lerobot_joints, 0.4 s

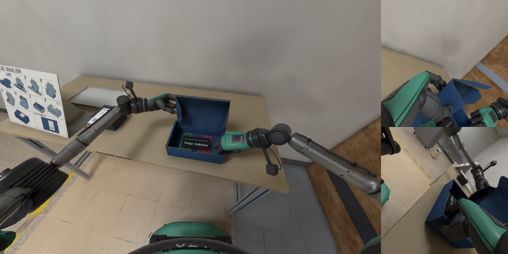R joints 23 60 -36 121 79 -51 -48, 407 -135 850, 23 8 -97, 15 98 12, 3, tips 14 38 124, 22 56 125, 5 57 124, -10 43 56, -22 41 51. L joints 48 34 -43 72 128 -56 -2, 555 51 966, -39 -89 -22, -91 41 -3, 35, tips 15 -20 124, 24 -70 125, 6 -71 125, -10 -40 66, -21 -39 59. Torso joints 263. Base. Head 0 42. Camera 127 1 1316, 67 1 -74, 1 -100 0
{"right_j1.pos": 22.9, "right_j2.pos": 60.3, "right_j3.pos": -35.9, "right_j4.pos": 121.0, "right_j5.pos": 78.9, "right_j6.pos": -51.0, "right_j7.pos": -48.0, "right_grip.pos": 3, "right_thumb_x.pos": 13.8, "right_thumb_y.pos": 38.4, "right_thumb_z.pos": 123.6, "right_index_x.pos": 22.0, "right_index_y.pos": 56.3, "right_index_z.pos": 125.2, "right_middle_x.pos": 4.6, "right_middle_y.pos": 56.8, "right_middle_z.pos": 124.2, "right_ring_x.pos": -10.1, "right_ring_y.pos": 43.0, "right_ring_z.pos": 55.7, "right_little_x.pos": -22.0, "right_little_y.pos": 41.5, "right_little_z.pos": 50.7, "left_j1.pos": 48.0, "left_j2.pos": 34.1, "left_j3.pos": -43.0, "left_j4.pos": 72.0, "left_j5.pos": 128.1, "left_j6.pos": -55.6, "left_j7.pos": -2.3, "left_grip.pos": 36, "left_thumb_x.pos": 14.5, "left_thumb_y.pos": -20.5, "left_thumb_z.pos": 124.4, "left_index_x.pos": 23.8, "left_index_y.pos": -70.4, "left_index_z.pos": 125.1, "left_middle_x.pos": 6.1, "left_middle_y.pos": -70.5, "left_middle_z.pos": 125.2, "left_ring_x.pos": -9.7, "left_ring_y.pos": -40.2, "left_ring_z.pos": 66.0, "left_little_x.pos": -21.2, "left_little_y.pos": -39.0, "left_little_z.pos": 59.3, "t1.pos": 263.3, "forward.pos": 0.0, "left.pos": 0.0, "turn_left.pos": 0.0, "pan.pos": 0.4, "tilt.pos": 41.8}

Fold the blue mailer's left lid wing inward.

{"right_j1.pos": 22.8, "right_j2.pos": 59.7, "right_j3.pos": -36.4, "right_j4.pos": 120.0, "right_j5.pos": 78.8, "right_j6.pos": -50.9, "right_j7.pos": -48.9, "right_grip.pos": 0, "right_thumb_x.pos": 17.1, "right_thumb_y.pos": 71.5, "right_thumb_z.pos": 107.4, "right_index_x.pos": 19.5, "right_index_y.pos": 35.3, "right_index_z.pos": 115.2, "right_middle_x.pos": 4.7, "right_middle_y.pos": 40.7, "right_middle_z.pos": 115.2, "right_ring_x.pos": -10.4, "right_ring_y.pos": 42.4, "right_ring_z.pos": 56.0, "right_little_x.pos": -21.4, "right_little_y.pos": 41.0, "right_little_z.pos": 51.0, "left_j1.pos": 44.5, "left_j2.pos": 36.3, "left_j3.pos": -42.7, "left_j4.pos": 78.7, "left_j5.pos": 126.1, "left_j6.pos": -45.9, "left_j7.pos": 1.7, "left_grip.pos": 13, "left_thumb_x.pos": 15.1, "left_thumb_y.pos": -29.6, "left_thumb_z.pos": 123.0, "left_index_x.pos": 23.4, "left_index_y.pos": -66.5, "left_index_z.pos": 124.5, "left_middle_x.pos": 6.1, "left_middle_y.pos": -67.6, "left_middle_z.pos": 124.5, "left_ring_x.pos": -9.7, "left_ring_y.pos": -40.4, "left_ring_z.pos": 63.3, "left_little_x.pos": -21.2, "left_little_y.pos": -39.0, "left_little_z.pos": 57.8, "t1.pos": 263.0, "forward.pos": 0.0, "left.pos": 0.1, "turn_left.pos": 0.0, "pan.pos": 0.4, "tilt.pos": 41.8}
